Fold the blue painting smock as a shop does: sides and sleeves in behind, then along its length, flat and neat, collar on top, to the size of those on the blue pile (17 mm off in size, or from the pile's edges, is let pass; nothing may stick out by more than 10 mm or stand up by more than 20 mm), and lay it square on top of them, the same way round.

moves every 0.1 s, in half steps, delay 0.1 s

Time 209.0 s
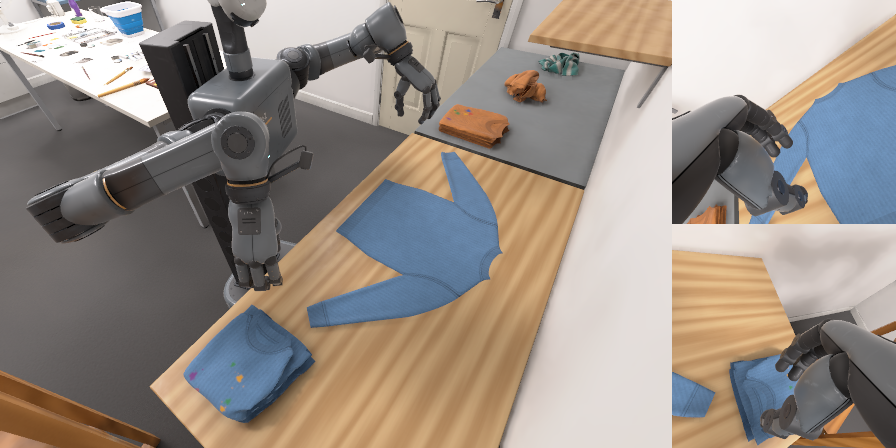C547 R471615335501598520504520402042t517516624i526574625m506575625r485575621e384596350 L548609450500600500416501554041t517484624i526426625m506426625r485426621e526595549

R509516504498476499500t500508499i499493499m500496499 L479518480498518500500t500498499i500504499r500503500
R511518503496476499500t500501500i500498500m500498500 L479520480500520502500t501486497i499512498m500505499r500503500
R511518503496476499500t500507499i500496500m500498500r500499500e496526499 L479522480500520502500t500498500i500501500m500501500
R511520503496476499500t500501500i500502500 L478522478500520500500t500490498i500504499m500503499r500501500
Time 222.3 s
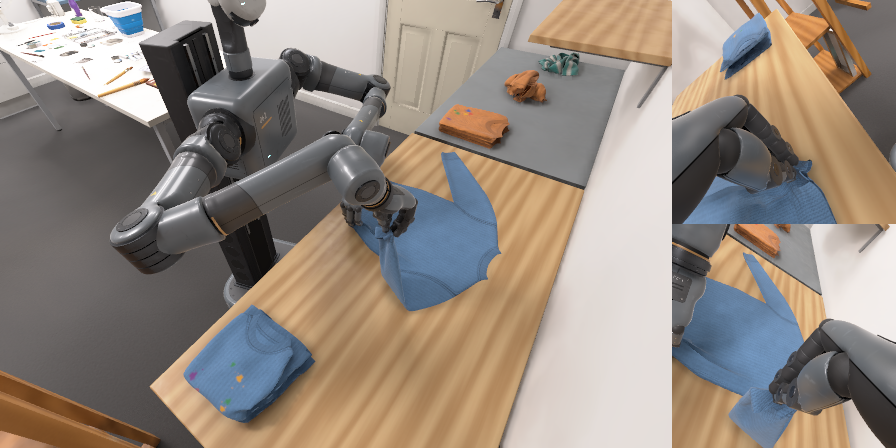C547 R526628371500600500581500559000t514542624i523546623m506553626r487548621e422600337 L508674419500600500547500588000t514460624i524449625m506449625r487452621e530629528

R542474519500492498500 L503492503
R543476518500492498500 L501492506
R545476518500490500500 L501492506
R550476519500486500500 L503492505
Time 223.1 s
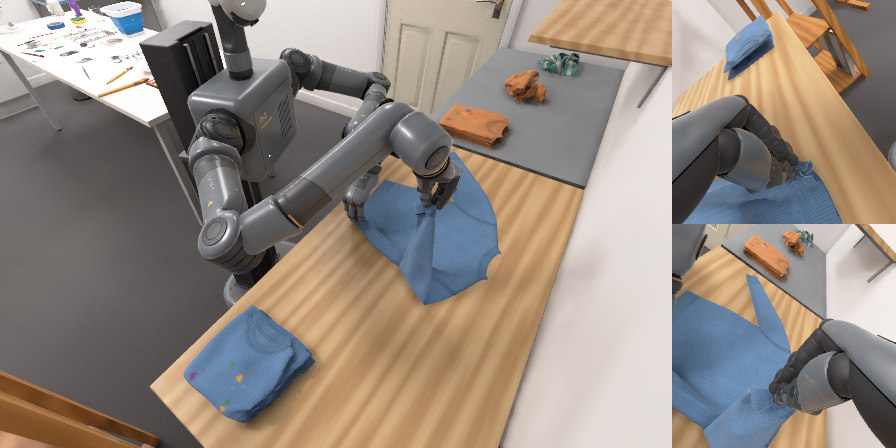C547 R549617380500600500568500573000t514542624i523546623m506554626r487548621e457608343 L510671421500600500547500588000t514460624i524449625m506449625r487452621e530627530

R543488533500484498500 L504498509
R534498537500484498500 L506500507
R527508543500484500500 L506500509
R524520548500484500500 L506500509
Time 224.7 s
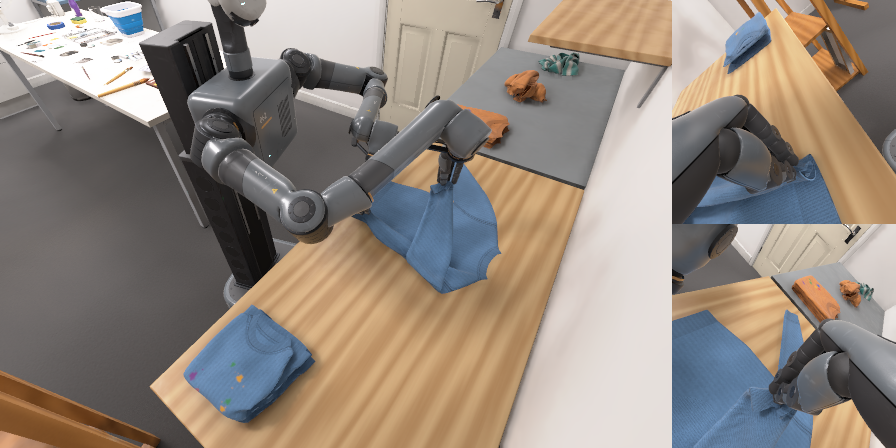C547 R567637419500600500532500595000t514542624i523546623m506554626r487548621e484615363 L515672428500600500547500588000t514460624i524449625m506449625r487452621e528626537

R507530537500490500500 L503506505
R507528537500490500500 L501506506
R507528537500492500500 L501506506
R506526535500494500500 L503506503
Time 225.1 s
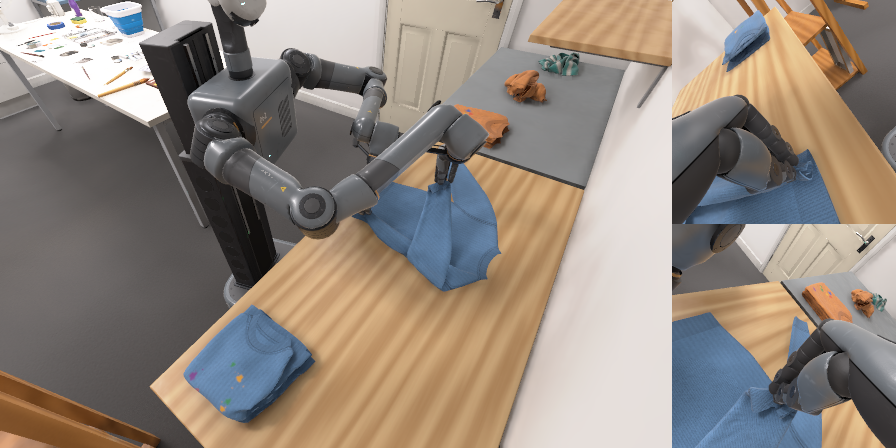C547 R569645429500600500524500597000t514542624i523546623m506554626r487548621e488619370 L516673429500600500547500588000t514460624i524449625m506449625r487452621e527627538

R506524534500492498500 L503506503
R505524530500492498500
R503522528500494500500
R502520526500494500500
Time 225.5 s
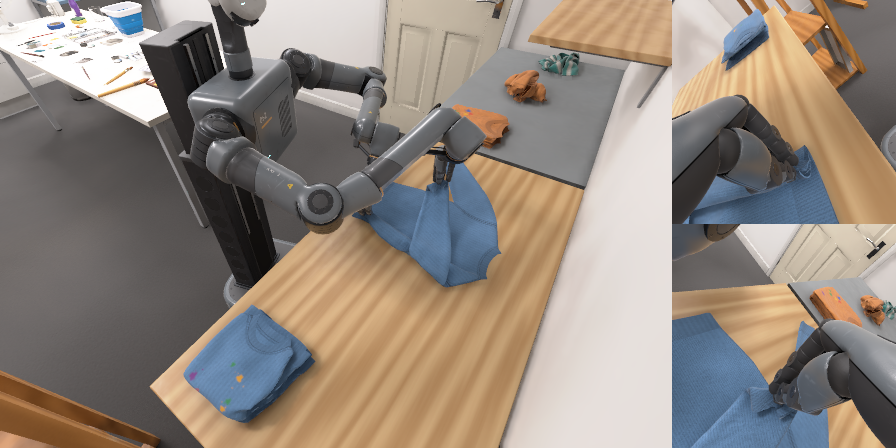C547 R570650435500600500519500598000t514542624i523546623m506554626r487548621e490620373 L516674430500600500547500588000t514460624i524449625m506449625r487452621e527627539

R504518526500494500500
R502514518
hold
hold
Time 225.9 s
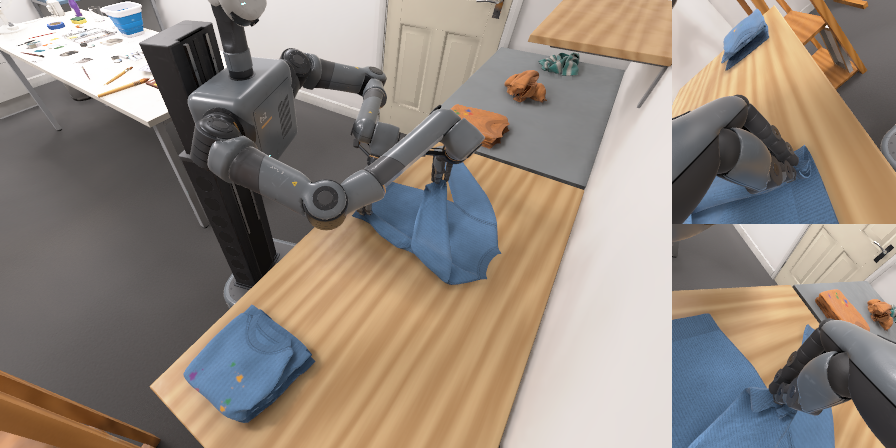C547 R571654440500600500516500599000t514542624i523546623m506554626r487548621e492621377 L516674430500600500547500588000t514460624i524449625m506449625r487452621e527627539

R500498498
hold
hold
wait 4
L497498497
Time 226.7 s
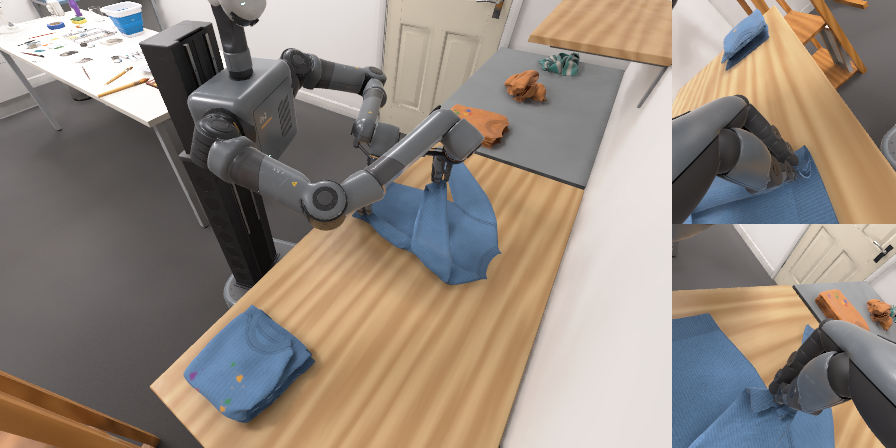C547 R571654439500600500516500599000t514542624i523546623m506554626r487548621e492621377 L516674430500600500547500588000t514460624i524449625m506449625r487452621e527627539

L494496493500502500500
L494494491
L491494490500502500500
L491494490e507490488
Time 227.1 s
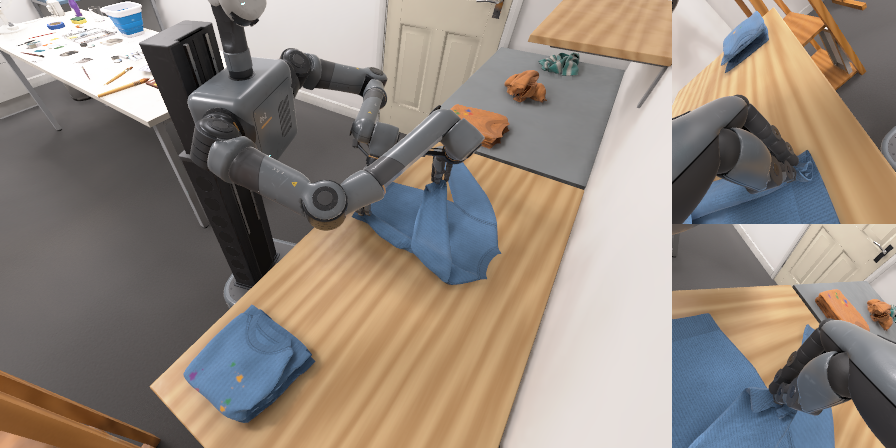C547 R571654439500600500516500599000t514542624i523546623m506554626r487548621e492621377 L515673428500600500548500588000t514460624i524449625m506449625r487452621e528627537

L491494488500502500500e507492488
L491494488500504500500
L488496486
L486498485500504500500
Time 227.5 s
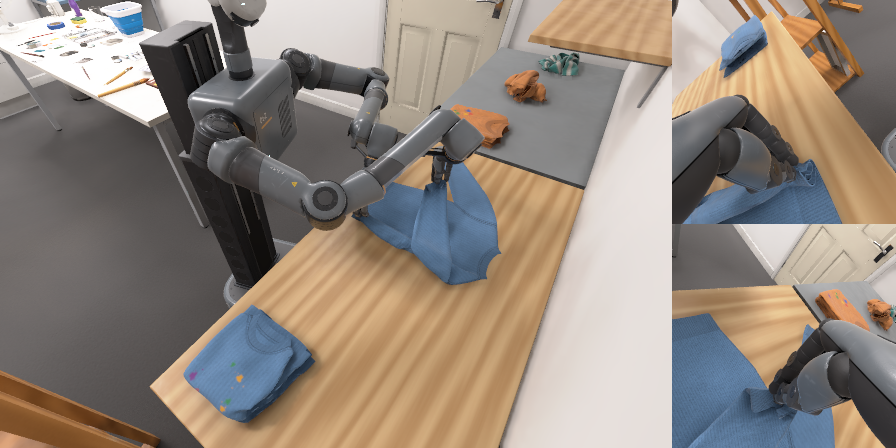C547 R571654439500600500516500599000t514542624i523546623m506554626r487548621e492621377 L512672425500600500550500586000t514460624i524449625m506449625r487452621e529626534

L486500485500504500500
L488502486500504500500
L492502492500506500500
L498508499500506500500
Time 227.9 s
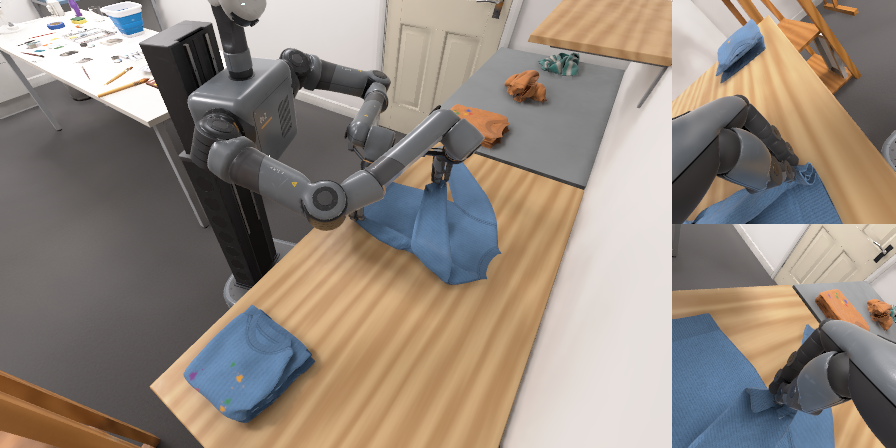C547 R571654439500600500516500599000t514542624i523546623m506554626r487548621e492621377 L510672422500600500553500585000t514460624i524450625m506449625r487452621e530627531

L503516503498506500500
L503516505
L506512507500502500500
L506508509
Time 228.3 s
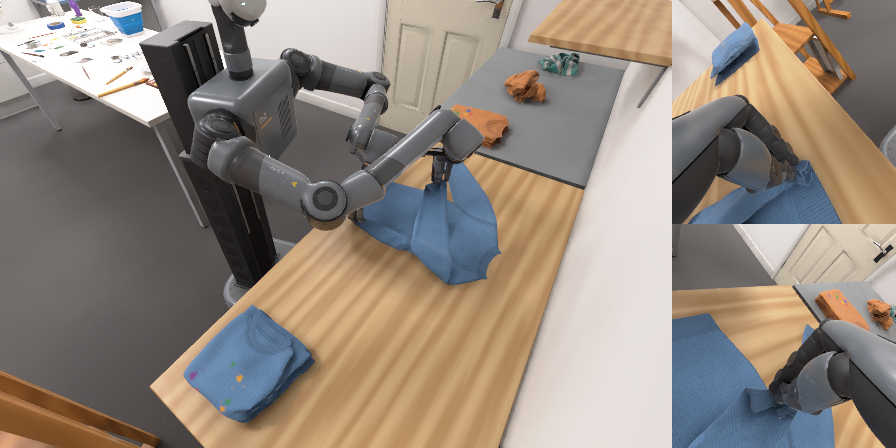C547 R571654439500600500516500599000t514542624i523546623m506554626r487548621e492621377 L511675423500600500556500583000t514460624i524450625m506449625r487452621e529628531

L507504511
L507502511
L507502511
hold
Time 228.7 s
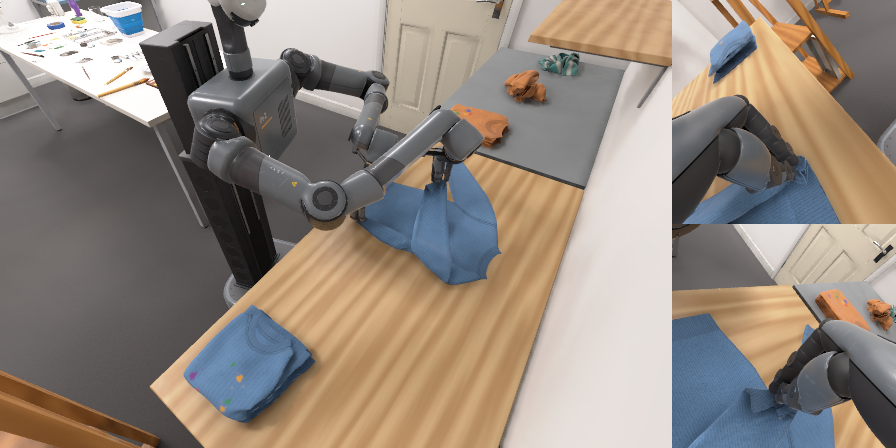C547 R571654439500600500516500599000t514542624i523546623m506554626r487548621e492621377 L512676425500600500556500583000t514460624i524450625m506449625r487452621e529628532

hold
hold
Lt507466482i498520490m500509495r500498500
Lt505485493i500504497m500497498r499489501
Lt503509499i501486501m500488500r498480500
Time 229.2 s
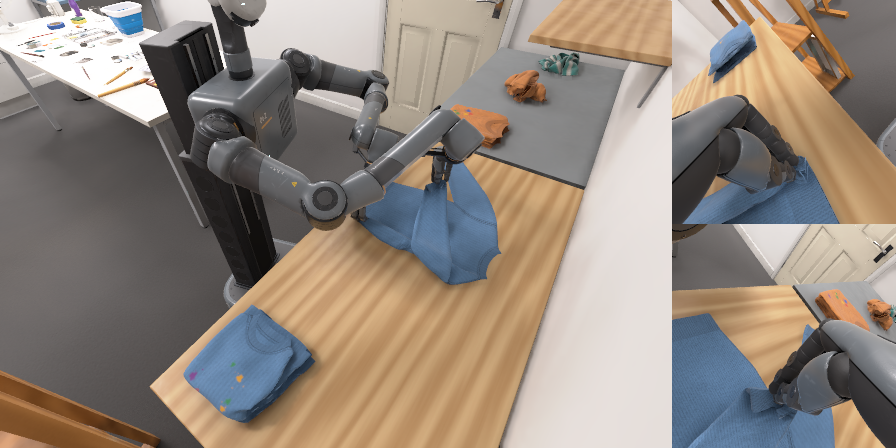C547 R571654439500600500516500599000t514542624i523546623m506554626r487548621e492621377 L512676426500600500556500583000t514460624i524449625m506447624r487449622e529628533

Lt502519500i502481501m500483500r498479500
Lt503522500i502479499m500483500r499487499
L500500500t501513501i501488499m500490500r499494499
Lt500504500i500496499
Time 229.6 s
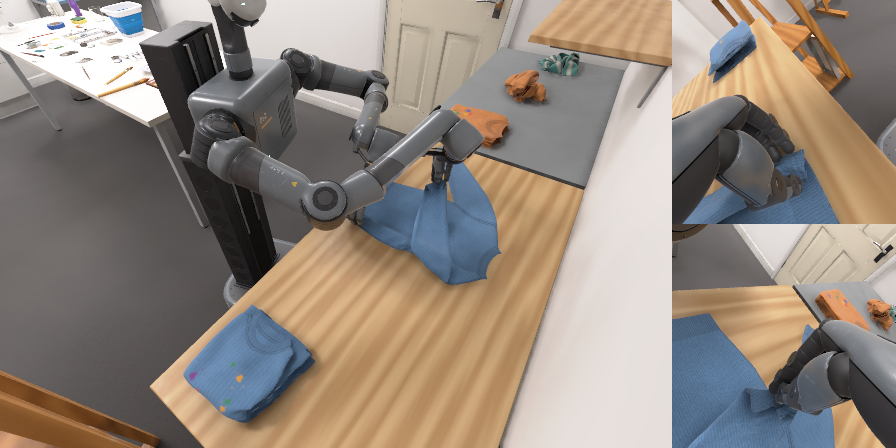C547 R571654439500600500516500599000t514542624i523546623m506554626r487548621e492621377 L512676426500600500556500583034t517479623i526428624m506429624r485429621e529628533

Lr500499500
hold
L500500500t500499500
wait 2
L500492500
L500480502
L501470504
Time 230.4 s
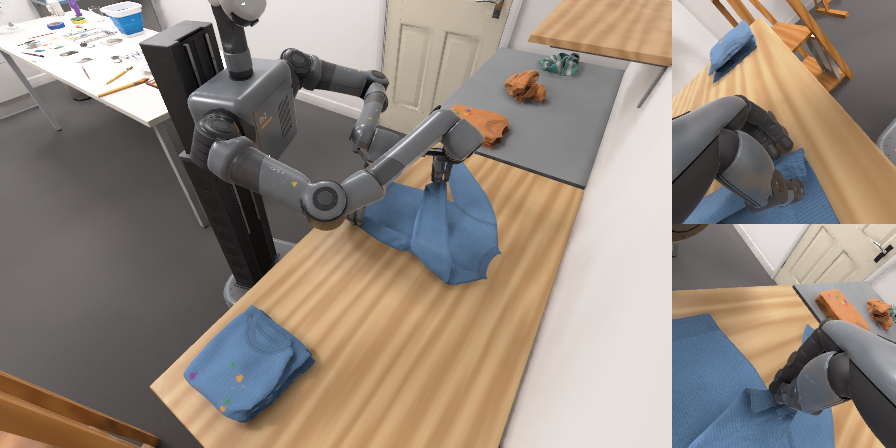C547 R571654439500600500516500599000t514542624i523546623m506554626r487548621e492621377 L512676426500600500556500583034t517478623i526428624m506428624r485428621e529627533

L499466506
L500466510500496500500
L504466518500494500500
L506464525500492500500
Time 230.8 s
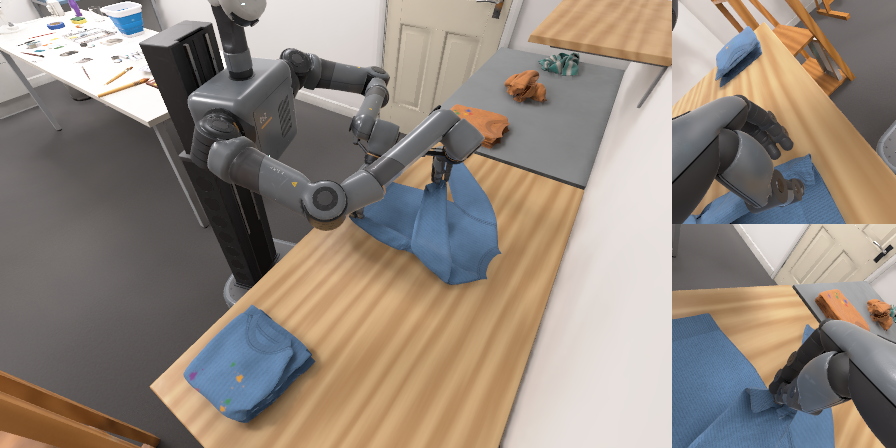C547 R571654439500600500516500599000t514542624i523546623m506554626r487548621e492621377 L513669427500600500555500583034t517478623i526428624m506428624r485428621e529624535

L508466533502490500500
L510468541502490500500
L511468547500492500500
L514472548500490500500
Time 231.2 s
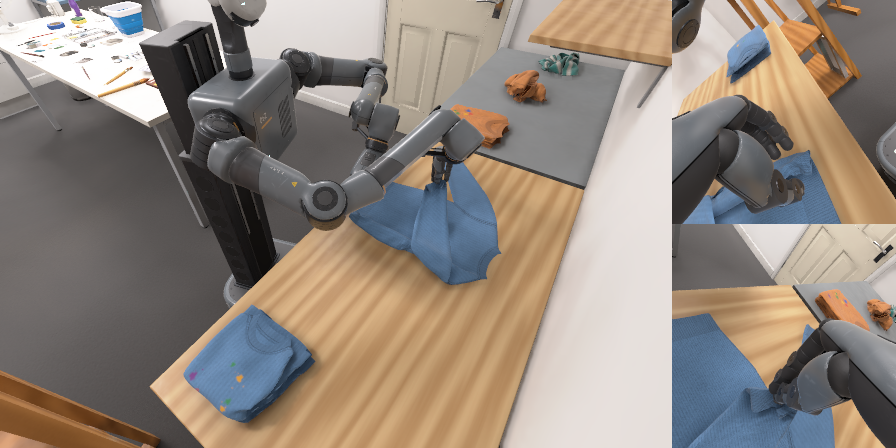C547 R571654439500600500516500599000t514542624i523546623m506554626r487548621e492621377 L514661434500600500549500587034t517478623i526428624m506428624r485428621e528620543

L516476548500490500500
L515480546500488502500
L517482545500486502500
L521484544502486500500
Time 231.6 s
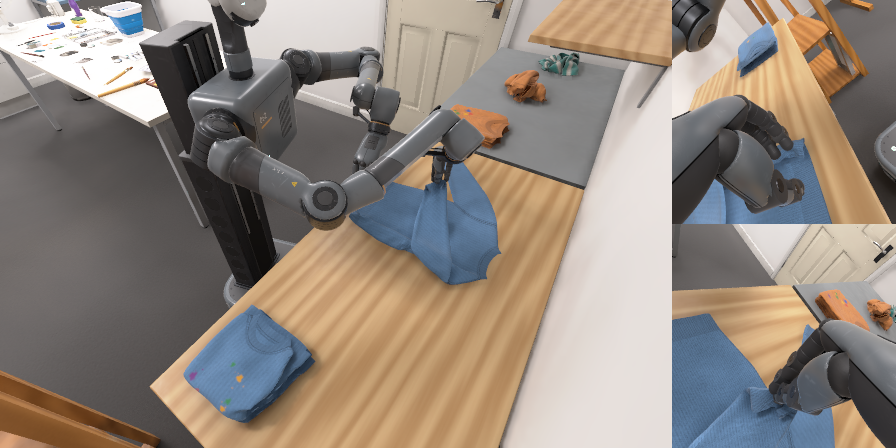C547 R571654439500600500516500599000t514542624i523546623m506554626r487548621e492621377 L518655446500600500541501591034t517478623i526428624m506428624r485428621e521613557

L525484543502486500500e471466540
L527486543500486500500e468466537
L528488541500486500500e468470537
L530490540500486500500e470468530
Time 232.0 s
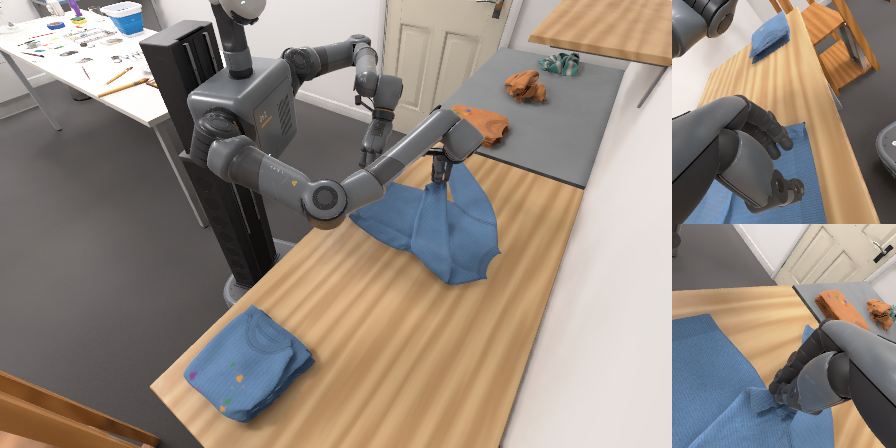C547 R571653439500600500516500599000t514542624i523546623m506554626r487548621e491621377 L523652455500600500532500595034t517478623i526428624m506428624r485428621e515607564

L532490540500486500500
L534490537500488500500
L534494537502488501500
L531494534502488500500
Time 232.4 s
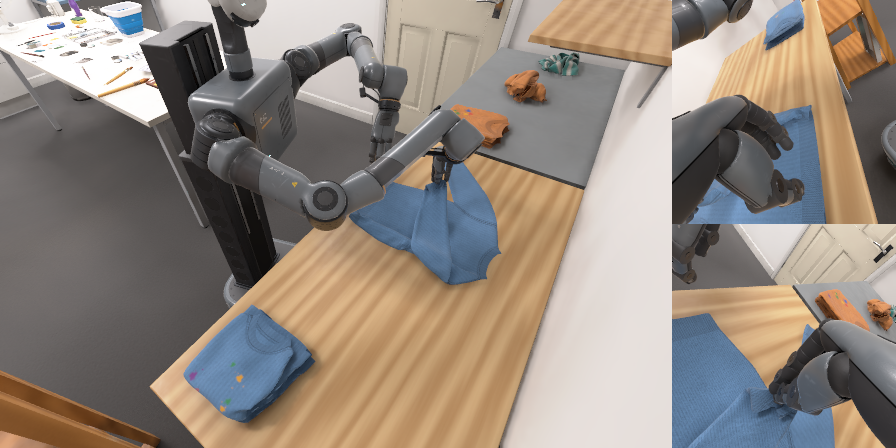C547 R571653439500600500516500599000t514542624i523546623m506554626r487548621e492621377 L531649465500600499521501598034t517478623i526428624m506428624r485428621e507600572

L530496532500490500500
L527498528500490500500
L527500526502492500500
L519498518500494500500
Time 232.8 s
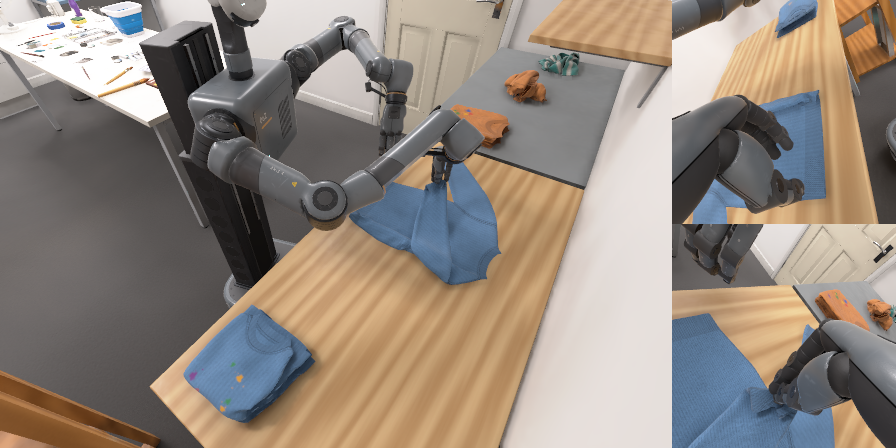C547 R571654439500600500516500599000t514542624i523546623m506554626r487548621e492621377 L536649471500600500513500599034t517478623i526428624m506428624r485428621e503596574

L508500508
L500500502
hold
hold
R502506510500498500500
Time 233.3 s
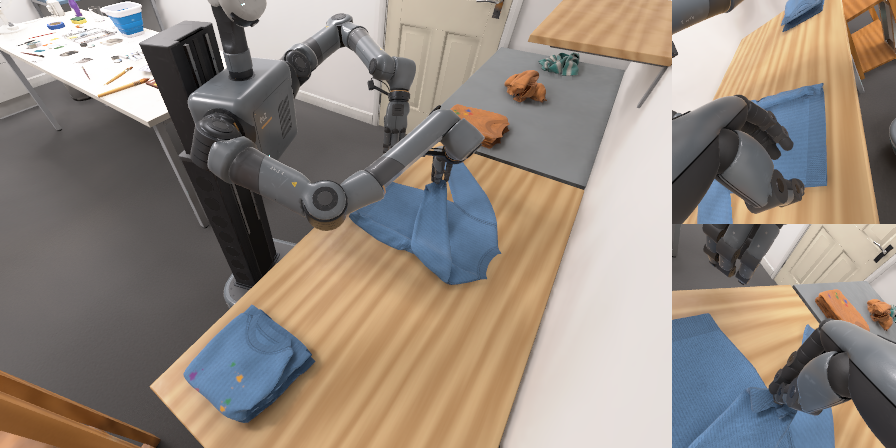C547 R571654439500600500516500599000t514542624i523546623m506554626r487548621e492621377 L539648473500600500511500599034t517478623i526428624m506428624r485428621e501595575

R506512517e507496513
R508518525500496500500e509496519
R507522527
R507524529502496500500
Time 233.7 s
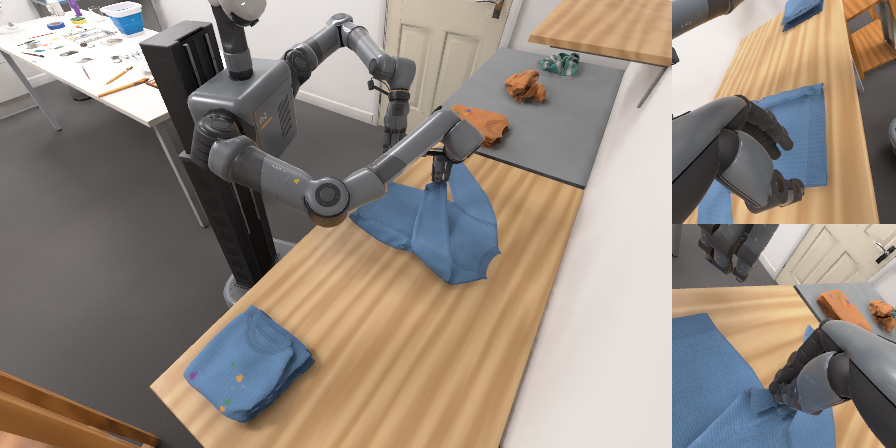C547 R572657443500600500514500599000t514542624i523546623m506554626r487548621e493621381 L539648473500600500511500599034t517478623i526428624m506428624r485428621e501595575

R507526529502496500500
R507528529500496500500
R507530529500496498500 L500500500
R507530529500496498500
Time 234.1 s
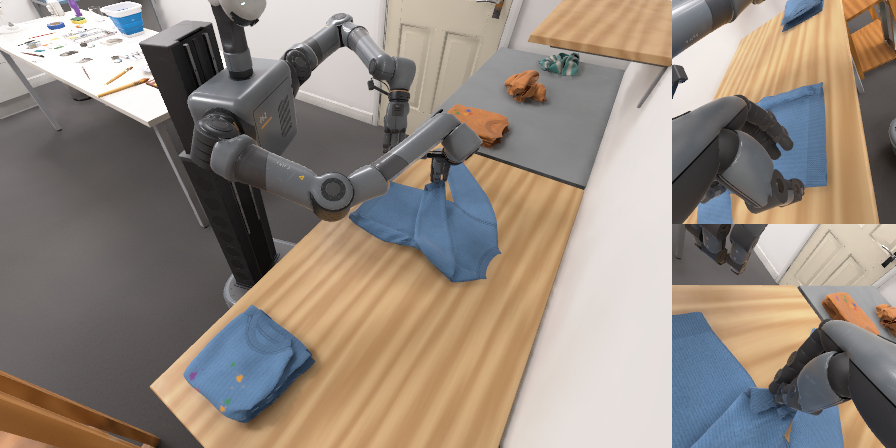C547 R573662449499600500511500599000t514542624i523546623m506554626r487548621e495622386 L539648473500600500511500599034t517478623i526428624m506428624r485428621e501595575

R505530528500496500500
R502528524
R501528522500498500500
R500524518
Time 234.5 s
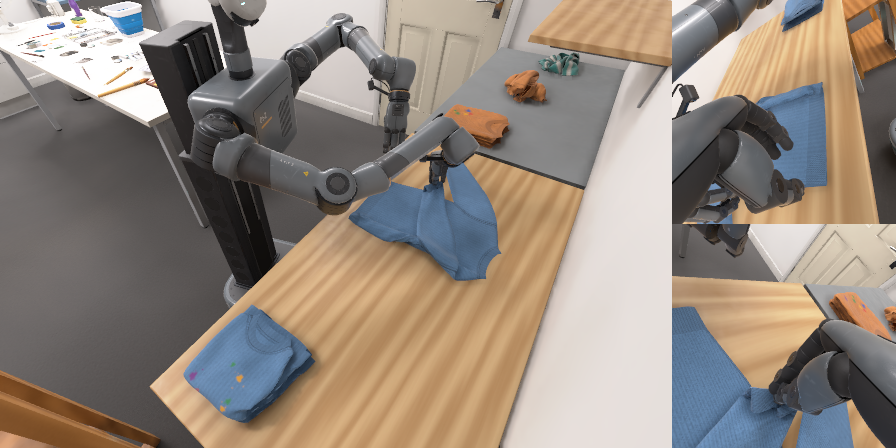C547 R575669456500600500509500600000t514542624i523545623m506554626r487548621e497625393 L539649473500600500511500599034t517478623i526428624m506428624r485428621e501595575

R499520515500498500500
R500512508
hold
hold
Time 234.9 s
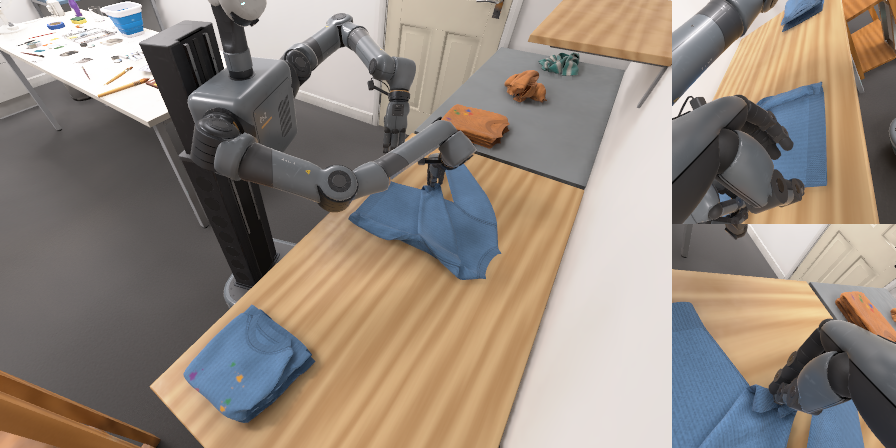C547 R575673458499600500507500600000t514542624i523545623m506554626r487548621e497625395 L539649473500600500511500599034t517478623i526428624m506428624r485428621e501595575

hold
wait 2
R497478478500504500500
R492456457500508498500
R491448445500508500500
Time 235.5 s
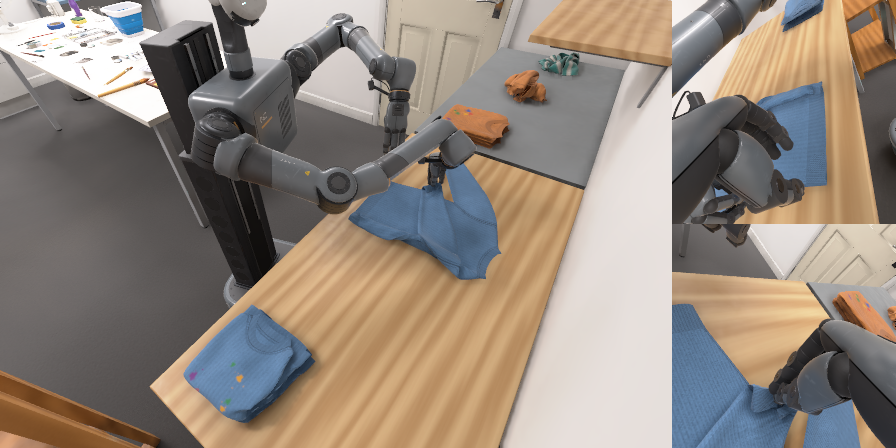C547 R574668454500600500511500599000t514542624i523545623m506554626r487548621e496625390 L539649474500600499511501599034t517478623i526428624m506428624r485428621e501595575

R489448445500508500500
R490448449500510500500e485482448
R490450449500510502500
R491450447500510502500
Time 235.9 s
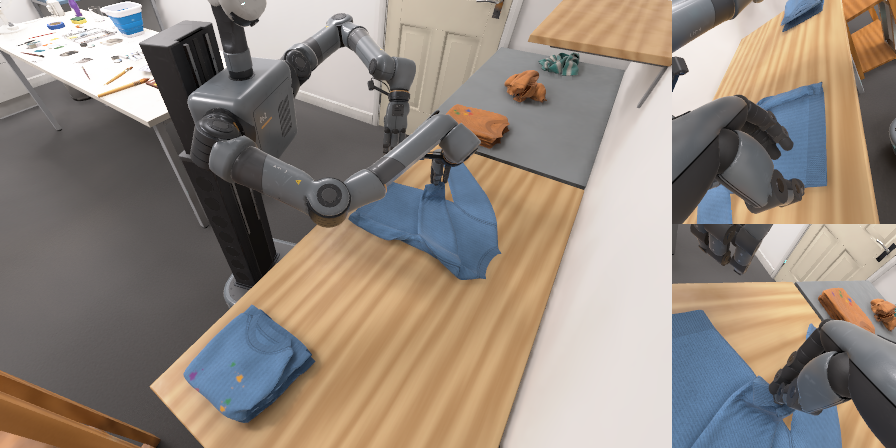C547 R572658443500600500517500599000t514542624i523545623m506554626r487548621e493623381 L539649473500600500511500599034t517478623i526428624m506428624r485428621e501595575

R489452447500510500500
R489452447500510500500
R489452447500510500500
R489452445500512502500
